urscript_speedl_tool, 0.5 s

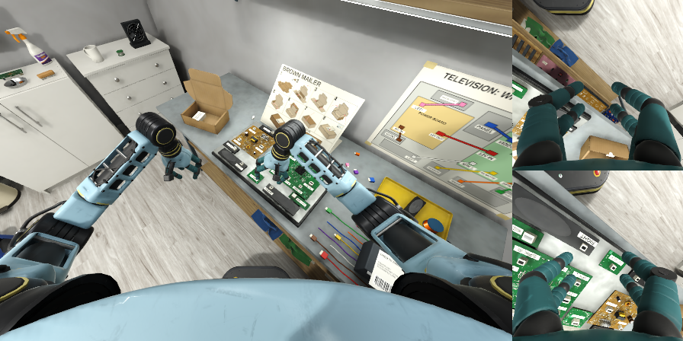R 50 553 347, -19 98 2, -97 -19 13, 66, tips 19 -41 131, 19 41 131, -19 42 131, -19 -41 131. L -246 515 337, 0 100 9, -100 0 0, 37, tips 18 27 131, 19 -27 131, -19 -27 131, -19 27 131. Base. Head 0 56. Camera 668, 0 83 55, 100 0 0

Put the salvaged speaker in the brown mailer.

speedl(in_tool([-0.035, -0.277, -0.056, 0.09, -0.05, 0.40]), a=5) # right
rq_move(103) # right
set_thumb([0.000, 0.000, 0.000]) # right
set_index([0.000, 0.000, 0.000]) # right
set_middle([0.000, 0.000, 0.000]) # right
set_ring([0.000, 0.000, 0.000]) # right
speedl(in_tool([0.000, 0.000, 0.000, 0.00, 0.00, 0.00]), a=5) # left
rq_move(170) # left
set_thumb([0.000, 0.000, 0.000]) # left
set_index([0.000, 0.000, 0.000]) # left
set_middle([0.000, 0.000, 0.000]) # left
set_ring([0.000, 0.000, 0.000]) # left
set_base([0.000, 0.000, 0.000])
set_head([0.00, 0.00])
